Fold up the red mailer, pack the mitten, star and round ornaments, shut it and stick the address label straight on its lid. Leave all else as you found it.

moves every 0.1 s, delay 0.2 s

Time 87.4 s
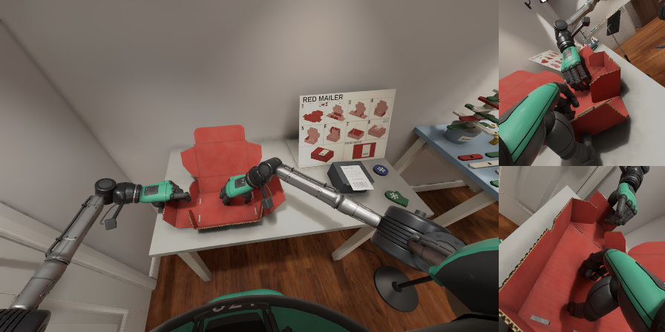C548 R490648344499599511400499496053t515512624i521580625m504581625r488581622l472583609e576588288 L441642336544589510413545481031t516485607i516423607m506456575r490460566l479461560e406593251 E492546

Rt499505500 L533499506496500512500t500495498
Rt500503500i501506501 L536495507495500518500t500494498l500501500
Rt501508499i500498500m500498499 L534494507495500521500
Rt501514498i500493499m500496499 L532499507495499521500
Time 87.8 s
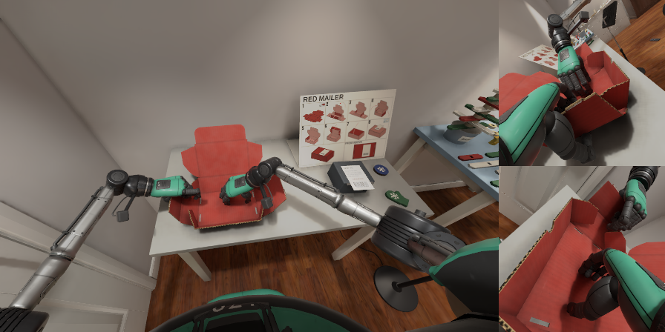C548 R490647343499599511400500496054t515512625i521580625m504581625r488581622l472583609e576588288 L450639338531595507407532480030t516485607i516423607m506456575r490460566l479460559e405593251 E492546

Ri500492499 L529505507495499518500t500497499
Rt501512499i500494500 L526508506496499513500
Rt501509499i500496500m500501500 L520509505497499507500l499502501
Rt501507500 L513507504498499501500
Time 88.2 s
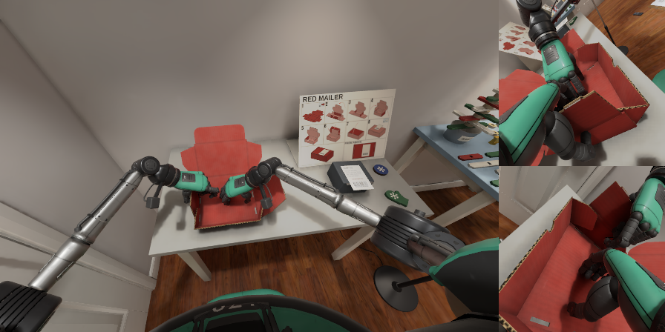C548 R490648344499599511400499496051t514512624i521580625m504577624r488581622l472583609e576588288 L461638339504600502402504479028t516483607i516423607m506456575r490460566l479460559e407591258 E492546

Rt501504500i500497501m500503501 L494502502500499494500l499503501
Rt501502501 L476499499501499489500
Rt501503500 L463502498502498484500
Rt501503500i500499500m500501500 L460507497503498480500
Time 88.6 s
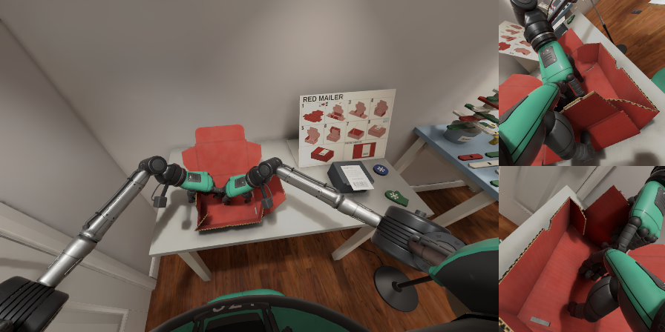C548 R490648344498599511400499496052t514512624i521580625m504579625r488581622l472583609e576588288 L462638339506600502402506480028t516483607i516423607m506456575r490460566l479460559e408592260 E492546

Rt501502500 L461500497502498486500t500499499l499503501
L465486498500498494500
Ri500500501 L473468500t500500499l499503500
Rt501502501 L482461497499498502500t499502500l500501500
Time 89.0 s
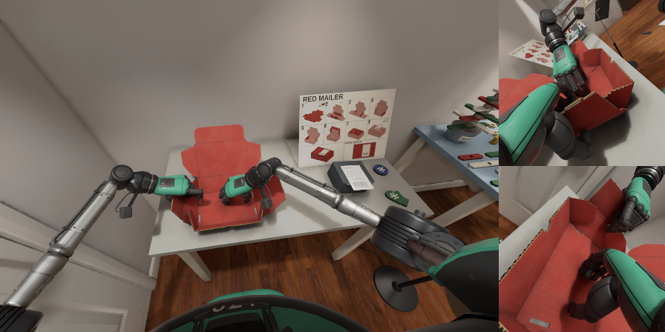C548 R490648343498599511400499496053t514512624i521579625m504580625r488581622l472583609e576588288 L448637337527596506406527481026t516481606i516423607m506456575r490460566l478461561e403591252 E492546

L488460496498499503500t500502501l501499500
L490462497t500502501
L493476500499500501500
Rt501502500 Ll500499499
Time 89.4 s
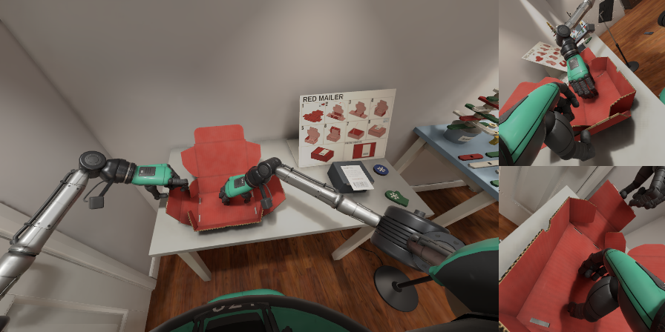C548 R490648343498599511400499496053t514512624i521579625m504580625r488581622l472583609e576588288 L441621335524597506405525479027t516482606i516423607m506456575r490460566l478462560e396587249 E492546

hold
hold
hold
hold
L500501502
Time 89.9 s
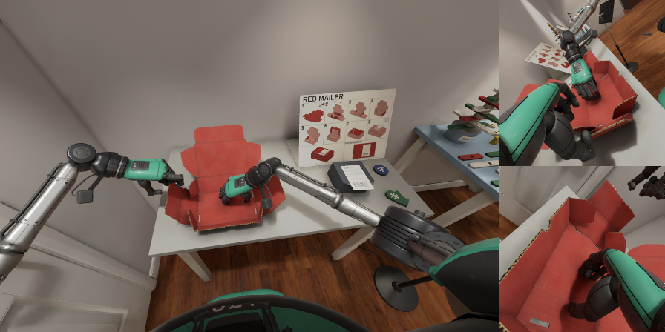C548 R490648343498599511400499496053t514512624i521579625m504580625r488581622l472583609e576588288 L440617335524597506405524479028t516483607i516423607m506456575r490460566l478461559e394585249 E492546

L501501502
Rt501502500i500501500
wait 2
Lt500501501i500499502
Lt501505508i500493510m499499511r500501505l501500501
Lt501514515i501482516m498488532r499499524l501502514
Lt498523515i503478514m498459547r497474549l499490538
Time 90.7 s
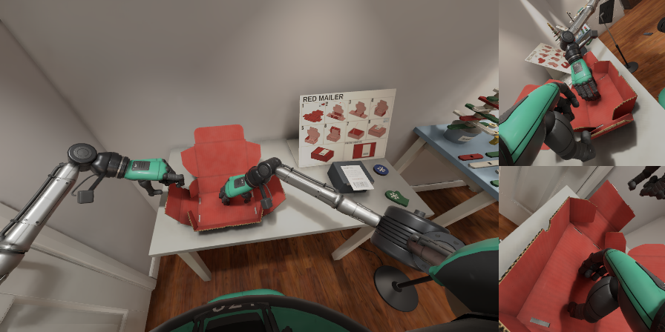C548 R490648343498599511400499496053t514512624i521580625m504580625r488581622l472583609e576588288 L440617335524597506405524479029t516483607i516423608m506456575r490460566l478461559e394585249 E492546

Lt499523508i504484507m499446538r497444549l493458546
Lt499513501i504494501m500456516r499443528l492438528
Lt500506499i502496499m500477501r500463506l495450505
Lm500488499r500482498l499474493
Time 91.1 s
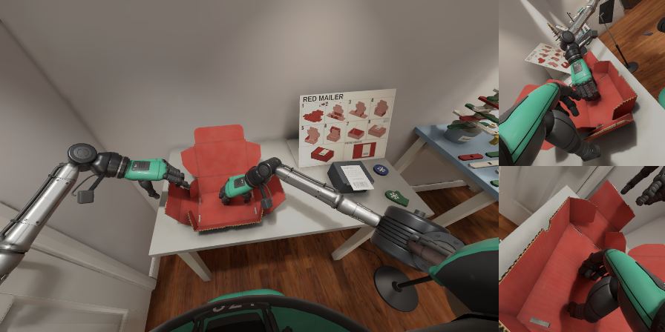C548 R490648343498599511400499496053t514512624i521580625m504580625r488581622l472583609e576588288 L440617335524597506405524479082t515507624i519398625m504421624r488436617l477450600e394585249 E492546

Lr500490498l500490495
L500501503r500494499e506505501
L500500503e517514502
Le528521503
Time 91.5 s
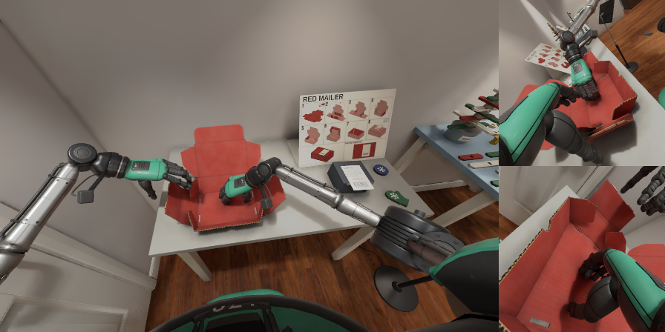C548 R490648343498599511400499496053t514512624i521580625m504580625r488581622l472583609e576588288 L440617335524597506405524479096t516512623i521394624m504395625r487395622l472398603e394585249 E492546

Rt501501501 L501501502e533523505
Le535521507
L500501503e536519508
Rt501502501i500500501 Le537515510
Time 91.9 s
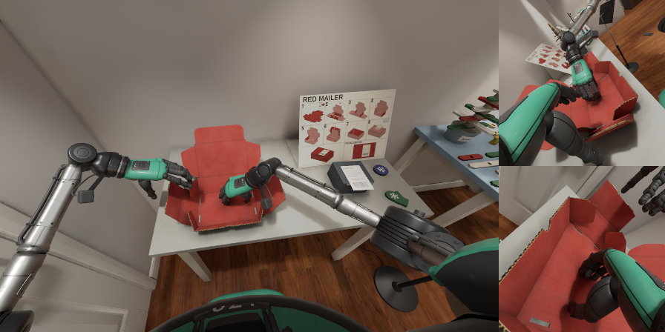C548 R490648343498599511400499496053t514512624i521580625m504580625r488581622l472583609e575588288 L440617335524597506405525479096t515512623i521394624m504394626r488393622l472396602e404592250 E492546

Rt501503500i500499501 L500500503500501501500e538512512
Rt501504500 Le536509512
hold
hold
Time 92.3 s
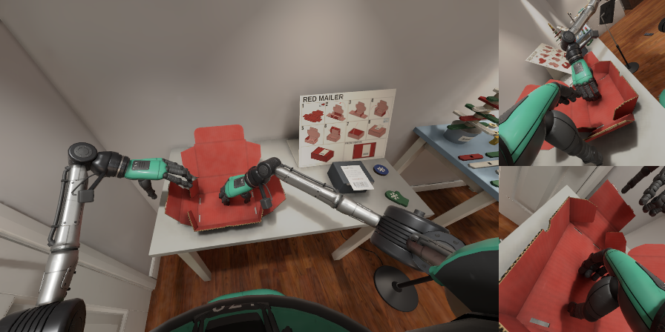C548 R490648343499599511400499496053t514512624i521579625m504580625r488581622l472583609e575588288 L440617335524597506405525479096t515512623i521394624m504394626r488393622l472396602e419599254 E492546

Rt501503500
Rt501502500
L500501502
Ri500501500 L502499499497496502500t500491502i500504502m500504500r500505500l500503502
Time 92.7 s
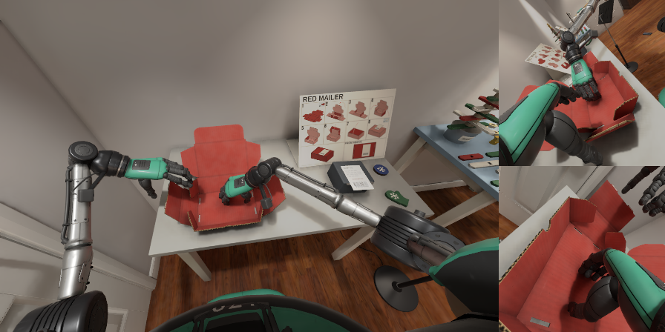C548 R490648343498599511400499496053t514512624i521579625m504580625r488581622l472583609e576588288 L440617335523597506405524479096t515512623i521394624m504394626r488393622l472396602e424600255 E492546

Rt501502500 L507494491490487506500t500485502i500510502m500510500r500510500l501507504e490502485
L512489484484479510500t499484501i500512501m500511500r500512500l501508504e478500478
Rt501501501 L515487481482475512500i500512500m500511500r500512500l501509504e474497480
L516488481481474512500t500498500m500505500r500505500l500507503e477494487
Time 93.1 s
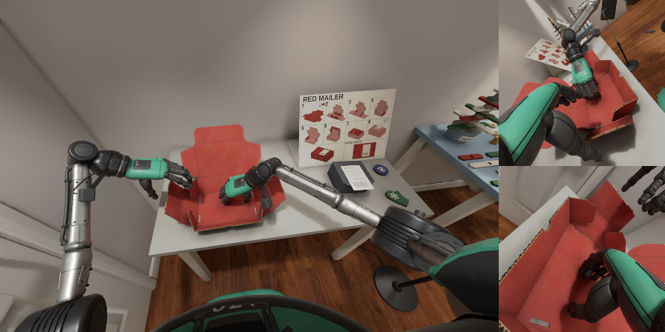C548 R490648343498599511400499496053t514512624i521580625m504580625r488581622l472583609e575588288 L441616333519598502406519471090t516504625i521399626m504399626r488398622l472399604e423600253 E492546

L517490481481474512500t500499500m500505500r500505500l500502501e480492494
Rt501502501i500500501 L521492481483474510500t500497500i500499500m500500499l500502501e485493498
Rt501503500i500499501 L530498482486475508500t500490500i500502500m500501500e493498497
Rt501504500 L538507485492479503500t500501500i501500500e498501493
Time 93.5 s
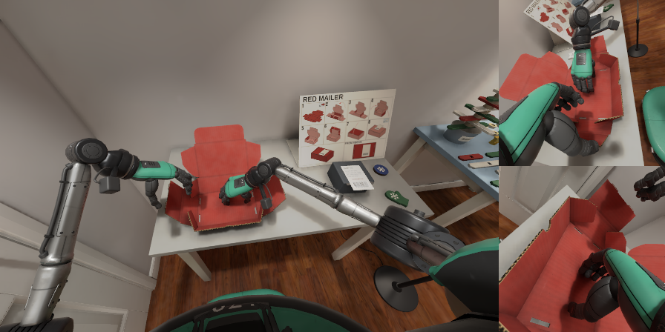C548 R490648343499599511400499496053t514512624i521580624m504580625r488581622l472583609e575588288 L446610324504598481422491438071t515496625i520411626m504409625r488409622l472408608e413598248 E492546

L541518491501487498500t500493500i500505500m500504500e505506482
L537529496507494495500t500505500i501500500m500503500
Rt501503500 L525540499508497494500
Rt501502500 L513547500506498495500i500498500
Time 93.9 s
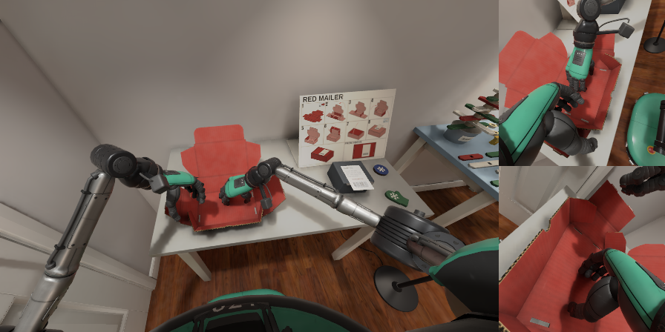C548 R490648343498599511400499496053t514512624i521580625m504580625r488581622l472583609e575588288 L460612316505596472444480420065t515491625i521412626m504410625r488411622l473409609e412599244 E492546

L504551501505499496500
Ri500500501 L500550502505499497500
Rt501502501 L497546502504499498500
L497536505500500500500
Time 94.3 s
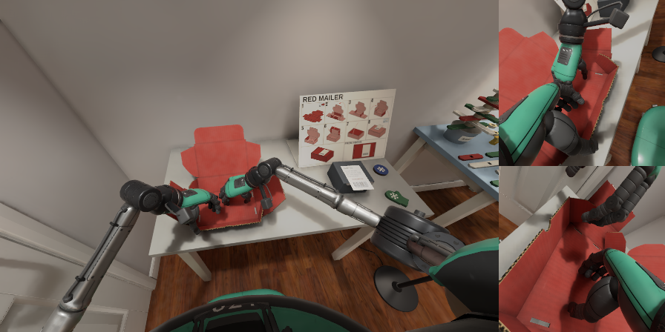C548 R490648343498599511400499496053t514512624i521579625m504580625r488581622l472583609e575588288 L468630316513597481445491417067t515494625i521412626m504412625r488411622l473409609e415601232 E492546

L498518514494501504500
Rt501501500 L499501521489503507500
L498494523486503509500
L498495520487503508500
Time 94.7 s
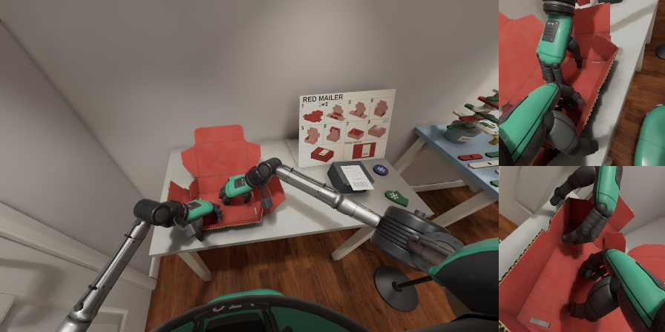C548 R490648344498599511400499496053t514512624i521579625m504580625r488581622l472583609e576588288 L467644318512597480445490417068t515495625i521412626m504412625r488411622l473409609e416602231 E492546

L498498518491502506500
Ri500501500 L498503515495501504500t499498499
L498509510
L499514506499500500500m500497500
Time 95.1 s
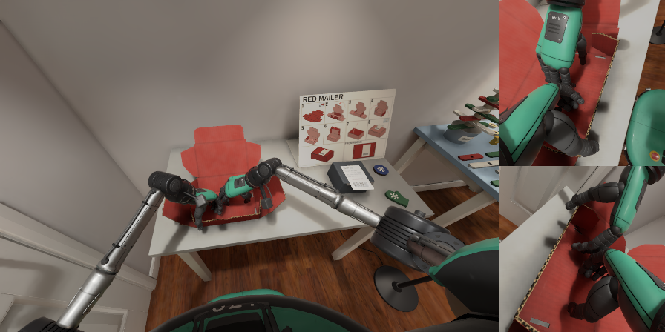C548 R489648343498599511400498496053t514512624i521579625m504580625r488581622l472583609e575588288 L467641324501593464444471422069t516496625i521412626m504412625r488411622l473409609e419601248 E492546

R503516499 L499516504t498497500
L500515503m500497500
L500514501t498496501m499495500
Lm499493500r499496501
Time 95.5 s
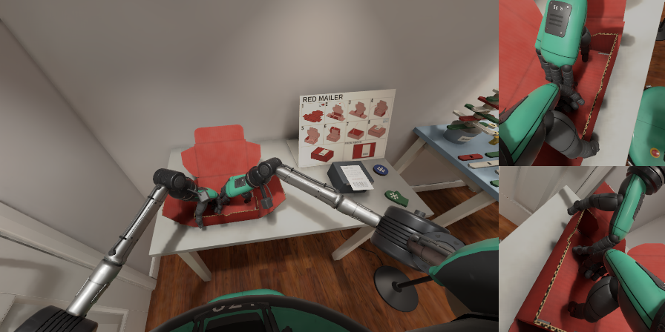C548 R490648344498599511400498496051t514513624i521581625m504578625r488581622l472583609e576588288 L466644327500593463444469423066t516496624i521414626m505415625r488413621l473409609e420601250 E492546

L499513501t497495500i501497499m499492500
Lt497494501i501496499m499490501r498495502
R502512500t501498501i500501500m500504500r500502500l500501500 Lt497493501r498494502
R502501500t501486501i501512500m500513500r500513500l500511497 Li501495499m498489501r498493502
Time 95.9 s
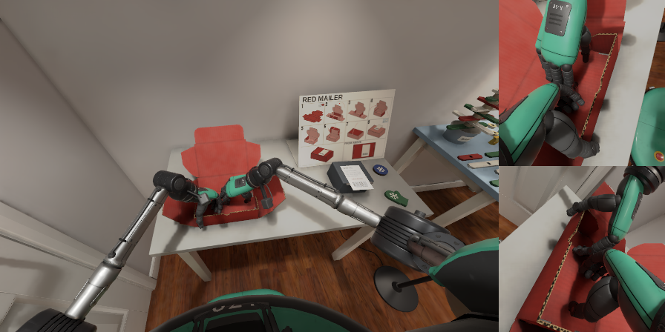C548 R490648344498599511400498497051t514514624i521581625m504578625r488581622l472583609e575588289 L466645327500594465445471422067t516497624i521414626m505417624r489415620l473409609e420601250 E492546

R501484499t502474498i501525497m500527498r500525498l501519493 Lt497492500i501495499m498488501r497493502
R500460497t502468494i501525496m501530496r500530495l501523490 Li500495499m499487501r497491502
R498443498499502500500i501526492m501525495r500520495l501515493 Lt496491500m499486501
R498443500496510501500t500482493i502527489m502519494r500511496l499511493e513486508 Lt496492501r497490501
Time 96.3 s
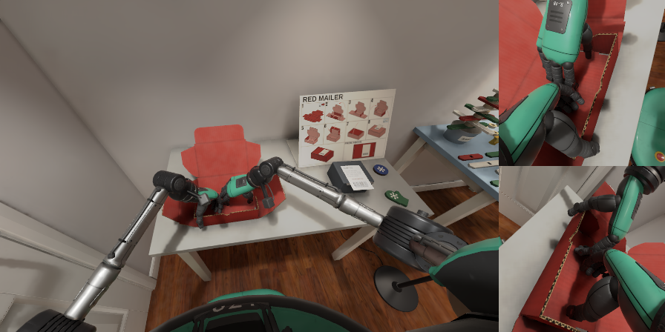C548 R491646343499599510400500496075t514501625i520591626m503591626r488594622l472594607e577588288 L467645327500594466445472422068t516498624i521412625m504416624r489415621l473409609e420601249 E492546

R501455506492520502500i503524489m501512495 Li501496500m500487501r496490501
R503471514489530504500t500497499i504516492m500503499 Lm500487501r497489501
R505485520488535505500i501499501m500498500 Lt497492500i500502501r497489501
R505494521487537505500i499492505 Lt499496500i499505501m501496501r498497500l500504501
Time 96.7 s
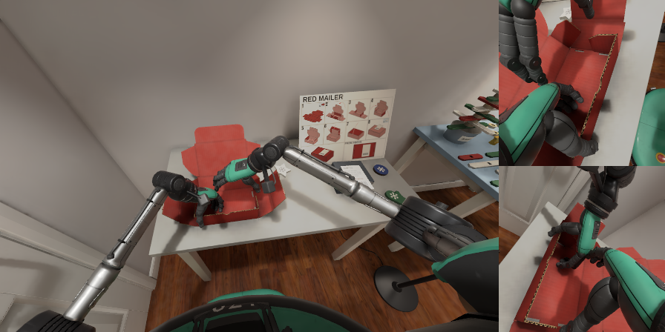C548 R492624343499600506401498511096t515478617i521621615m504618619r488616616l472612597e582583291 L467645327500594466445472422069t515495625i521408624m503413624r488414622l473409609e420601249 E492546

R505497522487538505500i499491505m500498501 Lt500492500i499507501m501501501r499503500l500506501
R504497522487538505500i499495503 Lt501488500i500508500m501504500l500505500
R504498520488538505500 Lt500488500i500505500
R504498519488537504500 Lt499491501i500501500m500501501
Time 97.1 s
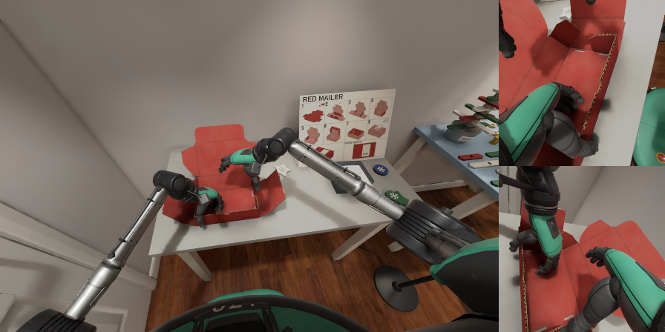C548 R493620349490599491419497559096t516478618i521618618m504616619r488616616l472613596e582585288 L467645327500594466445472422068t515496624i521413626m504414624r488415621l473413610e420601249 E492546

R505498519487537504500 Lt498494501i500498500m500499501
R505498519487538504500 Lt498496501i500497500
R505499518488538504500 Lt498496500i500497500m500498501
R505501515488537504500 Lt498496500
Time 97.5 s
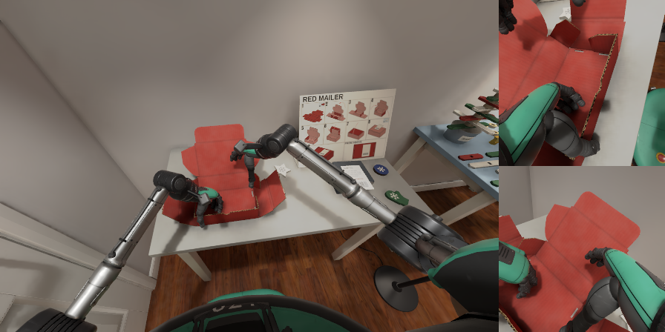C548 R495618356476595483460507592096t516478618i521616619m504616620r488616616l472613596e578588287 L467645327500594466444472422065t517496624i521416626m504416624r488416621l473415609e420601249 E492546

R506505509488532504500 Lt498496500i500498500
R506514497490522503500 Lt498497501
R505516490493512502500
R502511492
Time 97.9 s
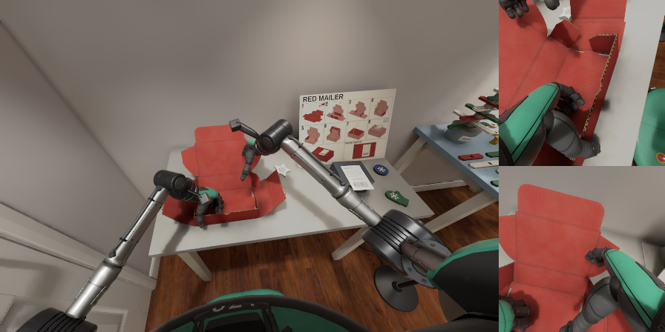C548 R497618361460590483509522597096t516478618i521616619m504616620r488616616l472613596e572591286 L467645327500594466444472422068t517499624i521414626m504417624r488417621l473415609e420601249 E492546

R500504499499501500500 Lt498493501
Lt498488501i500502500m500498501
Lt499484500i500504500m500500501
Lt499483500i500505500
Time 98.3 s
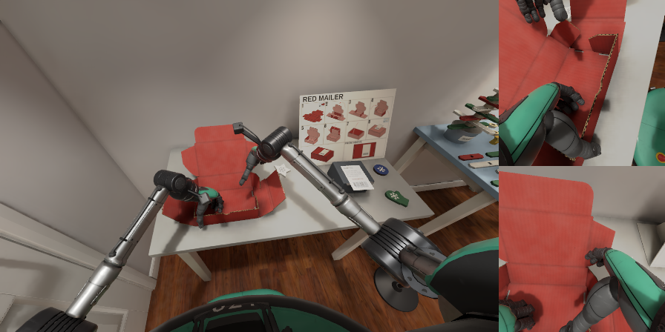C548 R498622358456588482519528594096t516478618i521616619m504616620r488616616l472613596e571593283 L467645327500594466444472422070t517501624i521414626m504417624r488417621l473415609e420601249 E492546

Lt498488500i500502500m500499501
R500501501 Lt497493501i500498500
Lt497496501i500497500m500498501
R500501501 Lt497497501i500497500
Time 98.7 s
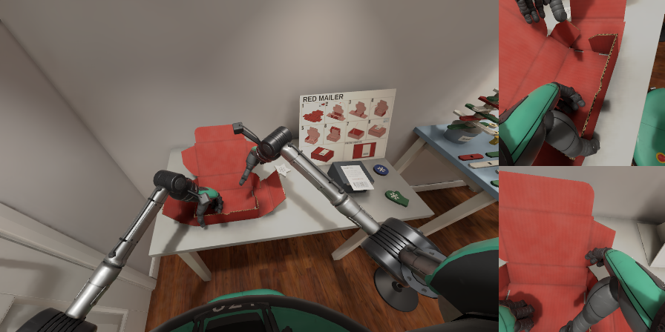C548 R498622358456588482519528594096t516478618i521616619m504616620r488616616l472613596e571593283 L467645327500594466444472422063t518495624i521417626m504417624r488416621l473415609e420601249 E492546

Lt498497500i500497500
Lm500497501
R499502501 Lt498496500
R502507496498500500500 Lt498497500
R505515489497499501500
R505516488497499501500
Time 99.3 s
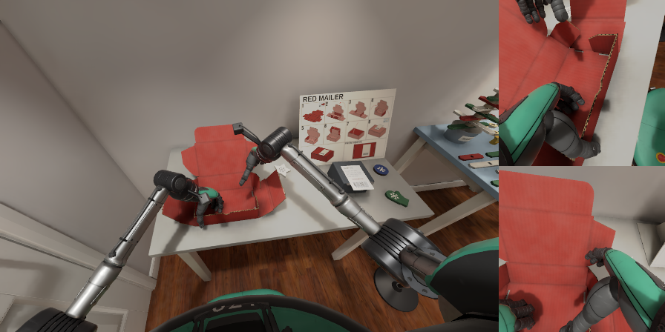C548 R498623358456588482519528594096t516478618i521616619m504616620r488616616l472613596e572593283 L467645327500594466444472422068t517499624i521414626m504417624r488417621l473415609e420601249 E492546

R503513490
R499507490500501500500 Li500498499
R498503488500503500500
R497500487501505499500e504502493 Li500498500
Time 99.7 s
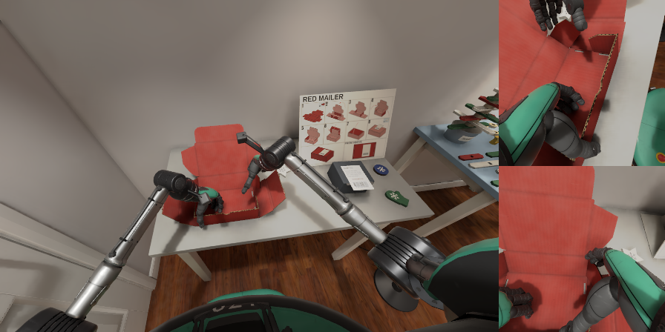C548 R500628353456587479518531593096t516478618i521616619m504616620r488616616l472613596e574595279 L467645327500594466444472422068t518498624i521414626m504417624r488417621l473415609e420601249 E492546

R497500487501505499500
R497501487501505500500m499500500
R497502487500505500500
R497502492m498500500
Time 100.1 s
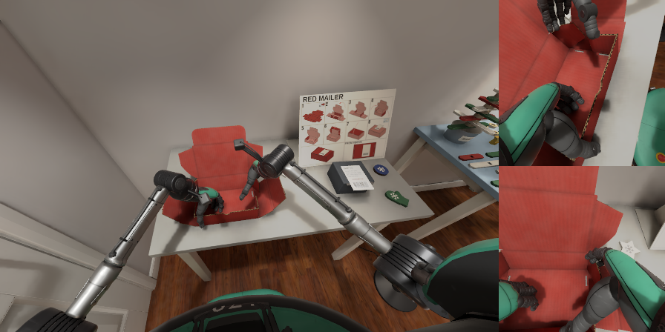C548 R499628347455588484524529593096t516478618i521616619m505616620r487617616l472613596e576596275 L467645327500594466444472422069t518498624i521412625m504417624r488417621l473415609e420601249 E492546

R498502497m498500499
Rr501498500
Rm498500500
R499501501500501500500m497500500r501498501 Lt497498501
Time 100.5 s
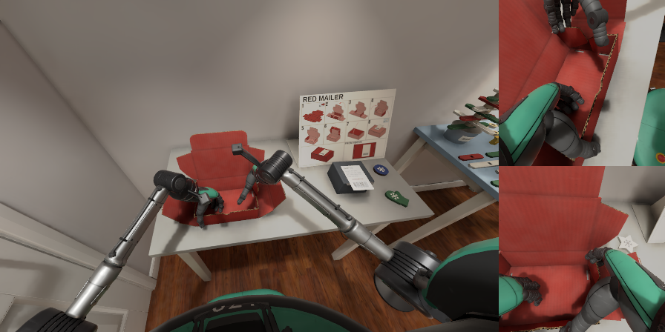C548 R498628344455588486527529592096t516478618i521616619m505616620r487617616l472613596e576597273 L467645327500594466444472422069t518498624i521412625m504417624r488417621l473415609e420601249 E492546

R498502497500502500500
R496504492500504500500
R495506488501505499500 Lt498493500i500501500
R495508488501505499500 Lt498488500i500503500m500498501
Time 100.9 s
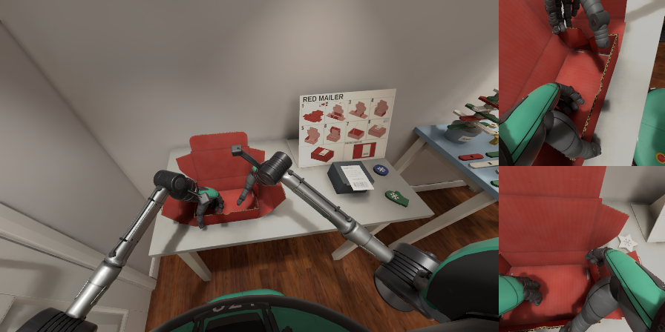C548 R498628343455588487528528592096t516478618i521616619m504616619r487617616l472613596e576597272 L467645327500594466444472422071t517501624i521412625m504417624r488417621l473415609e420601249 E492546

R495510492505506497500 Lt498484500i500506500m500499501
R495511496510507495500r501497501 Lt498488501i500504500
R494512498514507493500 Lt498493501i500501500m500498501
R494512500515507492500 Lt497496501i500498500
